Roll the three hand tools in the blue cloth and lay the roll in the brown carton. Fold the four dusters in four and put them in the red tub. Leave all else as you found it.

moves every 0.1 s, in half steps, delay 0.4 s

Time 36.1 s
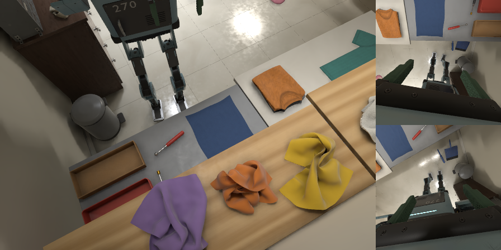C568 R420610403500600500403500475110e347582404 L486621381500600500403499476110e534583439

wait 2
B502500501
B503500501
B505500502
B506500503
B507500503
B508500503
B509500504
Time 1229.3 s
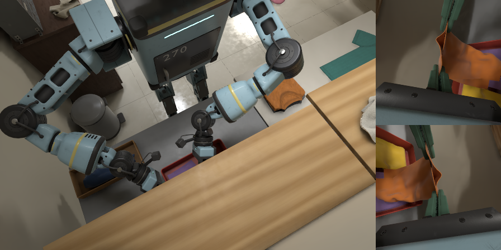C568 R478706271578547459525416452002e369650320 L498706281493548413476584548003e563643358

R486474532510500506500 L484474531510500506500e503470503
R486476535515500507500 L485476534515500507500e506472505
R486476535518500507500 L485474534516500509500e508472506
R487474534518500507500 L486474532516500509500
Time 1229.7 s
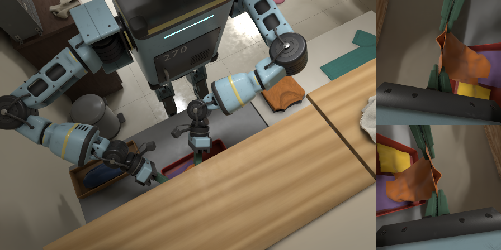C568 R474700277577550460526418449002e364645324 L494700288493552415474582552003e564638358

R490474534518500510500 L489474532518500510500
R491472529518500510500 L490470531519500508500
R495468527521500510500 L494466526519500508500
R497464526521500510500 L495466525521500510500
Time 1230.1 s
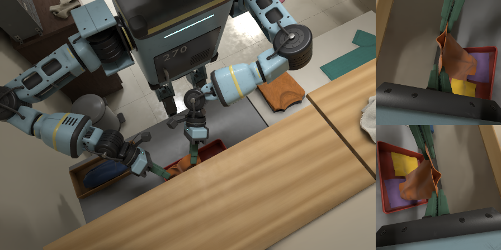C568 R471694285574557466530425441002e360642329 L491694295490559420470575559003e565632359

R498462524521498510500 L498464522519500511500
R500462521521500510500 L500462521519500511500
R502464523519500511500 L502462523521500510500
R505466525518500510500 L504464524519500508500
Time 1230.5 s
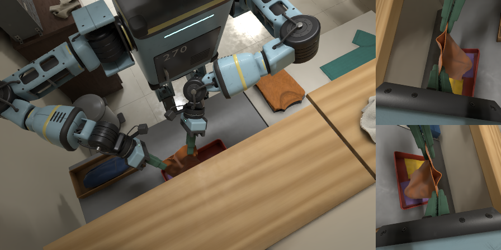C568 R469688292570567474535437431002e358641331 L489687302485569429465564569003e567626361

R508466525516500509500 L505466525515500507500e517478514
R509470526515500507500 L509470526512500507500e520478517
R514470527513500506500 L514472527513500506500
R520472530512500505500 L518472528513500506500
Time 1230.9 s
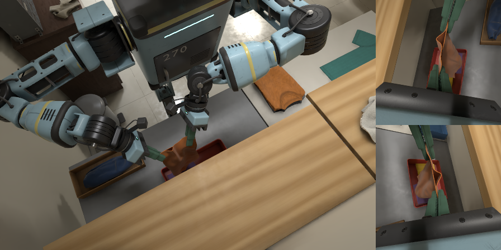C568 R469679297565575485539451422002e359638329 L488679307480578440461549578003e571621364

R522474529510500506500e525472477 L521472531513500506500
R525476532512500507500e526468475 L525476532513500506500
R525476532512500505500 L525478532510500506500
R516486518507500504500 L516486518507500504500
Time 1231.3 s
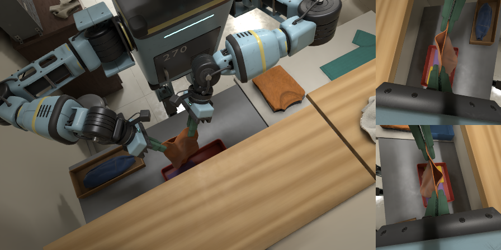C568 R471672303560580494542462417002e363635326 L490672313475582449459539582003e576616368

R505496507
hold
hold
hold
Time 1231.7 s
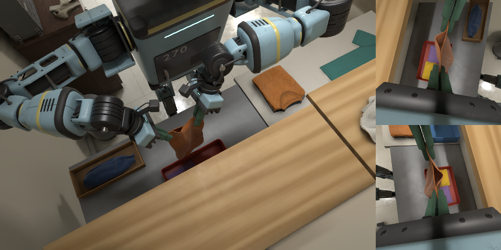C568 R476667310557582501543471414002e368629321 L496667320471585456457529585003e583615372

hold
hold
hold
hold
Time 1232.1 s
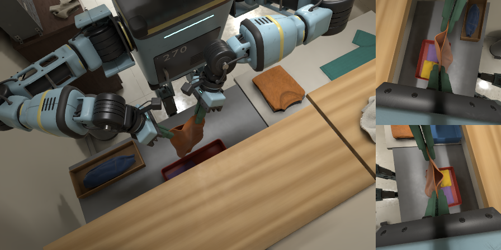C568 R476666311556583502543473414002e369628320 L496666321471586458457528586003e584615373

hold
hold
hold
hold
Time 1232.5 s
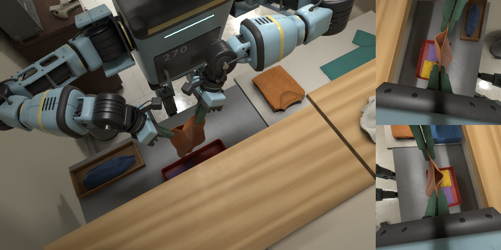C568 R477666311556583501543472414002e369628320 L496666321471586458457528586003e584615373

hold
hold
hold
hold
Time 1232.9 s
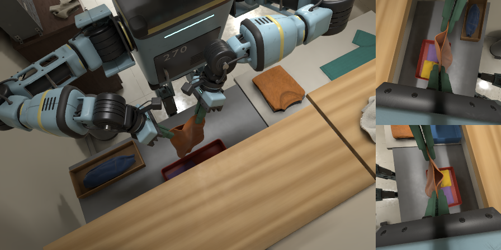C568 R477666311556583501543472414002e369628320 L496666321471586458457528586003e584615373

hold
hold
hold
L500500500500500500527
hold
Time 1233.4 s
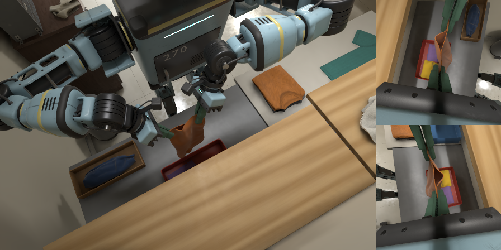C568 R477666311556583501543472414002e369628320 L496666321471586458457528586003e584615373

hold
hold
hold
hold
hold
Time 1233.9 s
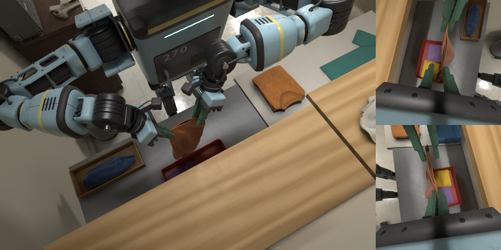C568 R477666311556583501543472414002e369628320 L496666321471586458457528586029e584615373

hold
hold
hold
hold
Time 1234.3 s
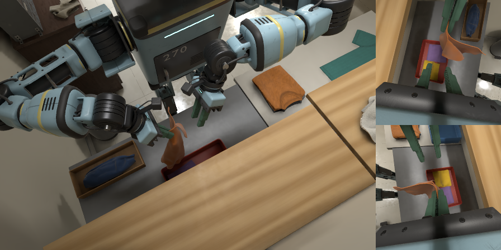C568 R477666311556583501543472414002e369628320 L496666321471586458457528586030e584615373

hold
hold
hold
hold
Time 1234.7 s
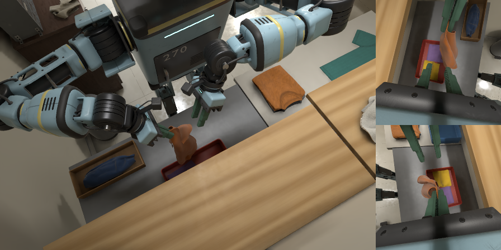C568 R477666311556583501543472414002e369628320 L496666321471586458457528586030e584615373

hold
hold
hold
R500494500502500501500 L518476513501502508535
